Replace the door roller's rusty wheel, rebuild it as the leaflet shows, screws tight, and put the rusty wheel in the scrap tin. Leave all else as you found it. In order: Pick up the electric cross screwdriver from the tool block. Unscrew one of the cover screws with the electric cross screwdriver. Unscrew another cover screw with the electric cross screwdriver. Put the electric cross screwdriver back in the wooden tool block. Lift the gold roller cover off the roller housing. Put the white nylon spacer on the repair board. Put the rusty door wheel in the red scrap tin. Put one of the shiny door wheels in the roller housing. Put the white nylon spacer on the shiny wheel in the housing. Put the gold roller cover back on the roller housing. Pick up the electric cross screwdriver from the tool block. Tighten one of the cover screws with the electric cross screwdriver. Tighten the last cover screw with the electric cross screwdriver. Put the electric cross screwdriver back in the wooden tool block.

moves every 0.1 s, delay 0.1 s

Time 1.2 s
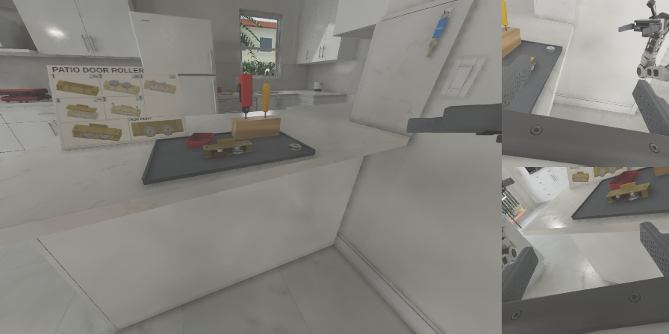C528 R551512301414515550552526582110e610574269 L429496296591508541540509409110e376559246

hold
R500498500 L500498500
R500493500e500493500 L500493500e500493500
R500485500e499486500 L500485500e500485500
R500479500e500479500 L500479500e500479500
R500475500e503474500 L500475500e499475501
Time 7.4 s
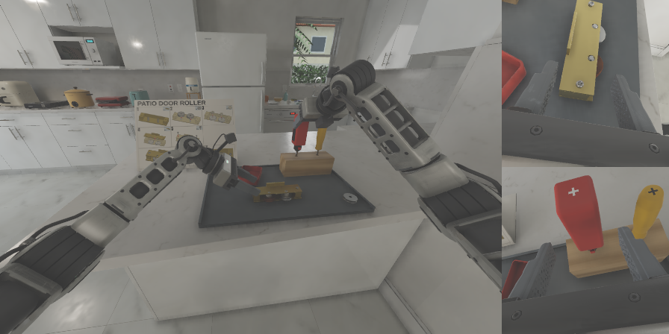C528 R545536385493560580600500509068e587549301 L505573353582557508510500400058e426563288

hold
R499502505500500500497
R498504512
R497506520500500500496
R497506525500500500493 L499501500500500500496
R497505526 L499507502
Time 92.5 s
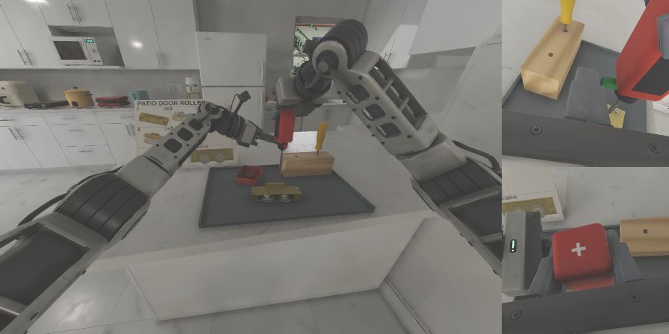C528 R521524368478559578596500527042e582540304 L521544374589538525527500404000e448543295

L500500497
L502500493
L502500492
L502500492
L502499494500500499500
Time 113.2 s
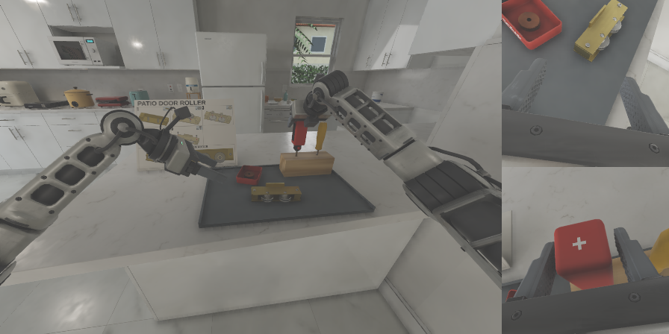C528 R543539401495559580600500506060e580542305 L479555345571561533543500410080e402559278

hold
R500499494
R501498485
R502497475
R502496467500500500508
R503494460
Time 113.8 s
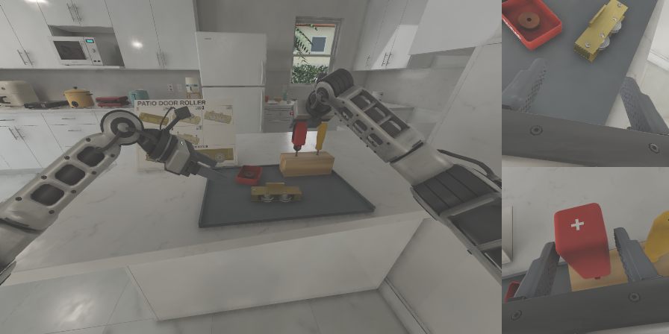C528 R544538393495559580600500506060e587544302 L479555345571561533543500410080e402559278

R503492457500500500515
R503491459
R502492463499500500504
R502493472
R501495482
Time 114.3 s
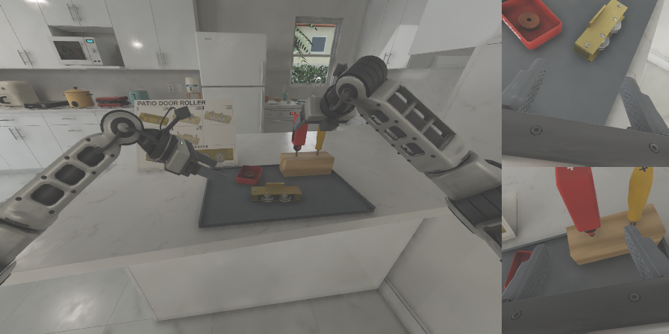C528 R545534372495559581600500506080e596545296 L479555345571561533543500409080e402559278

R501497491
R500499497
hold
hold
hold
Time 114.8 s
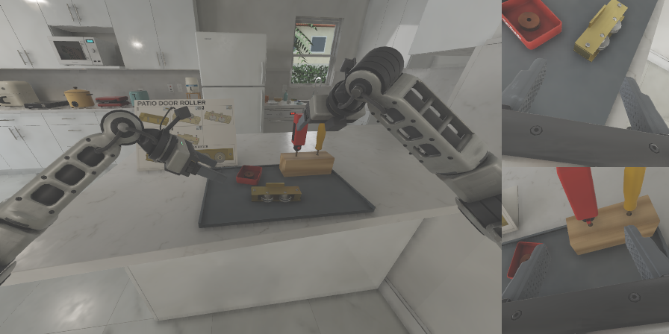C528 R546533369495559580600500506080e597545296 L479555345571561533543500410080e402559278

hold
hold
hold
hold
hold
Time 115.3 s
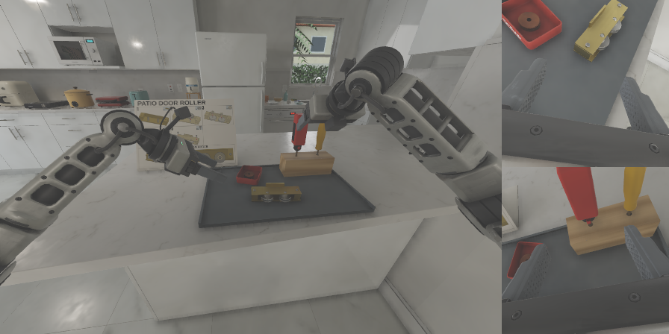C528 R546533369495559580600500506080e597545296 L479555345571561533543500410080e402559278

done
